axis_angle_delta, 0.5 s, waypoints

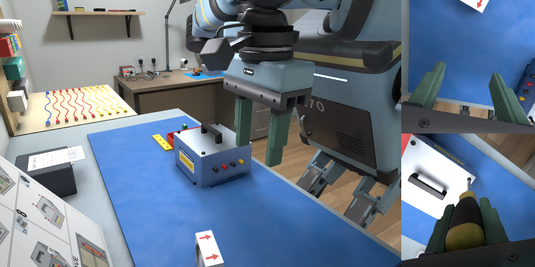R 425 27 241, -1 -2 -100, -74 67 0, 29. L 560 224 202, 0 -1 -100, 1 -100 1, 55. Base. Camera 779 472 365, -42 -81 -40, -88 47 -1

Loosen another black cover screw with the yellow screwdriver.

right position: 0.0 0.0 0.7; rotation: 0.00 0.00 -1.00 18.7; gripper: 0.0
left position: 0.0 0.0 0.0
base: 0.0 0.0 0.0
